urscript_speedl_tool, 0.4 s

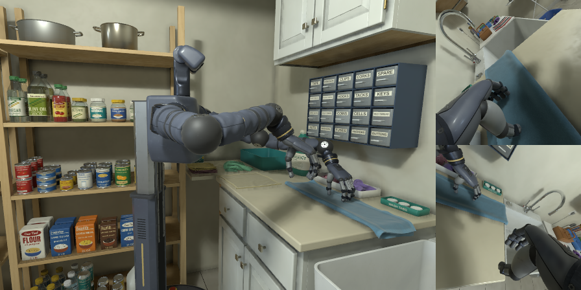R 274 203 801, 0 100 0, 99 0 -12, 40, tips 15 19 124, 21 74 125, 4 75 125, -13 75 122, -28 77 109. L 513 353 1031, 0 100 0, -31 0 95, 69, tips 15 -5 124, 21 -89 125, 4 -89 125, -13 -89 122, -27 -91 108. Base. Camera 1286, 0 13 99, 100 -1 0

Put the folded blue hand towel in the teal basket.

speedl(in_tool([0.000, 0.000, 0.000, 0.00, 0.00, 0.00]), a=5) # right
rq_move(148) # right
set_thumb([0.000, 0.000, 0.000]) # right
set_index([0.000, 0.000, 0.000]) # right
set_middle([0.000, 0.000, 0.000]) # right
set_ring([0.000, 0.000, 0.000]) # right
set_little([0.000, 0.000, 0.000]) # right
speedl(in_tool([-0.001, 0.000, 0.019, 0.00, 0.00, 0.00]), a=5) # left
rq_move(72) # left
set_thumb([0.000, 0.000, 0.000]) # left
set_index([0.000, 0.000, 0.000]) # left
set_middle([0.000, 0.000, 0.000]) # left
set_ring([0.000, 0.000, 0.000]) # left
set_little([0.000, 0.000, 0.000]) # left
set_base([0.000, 0.000, 0.000])
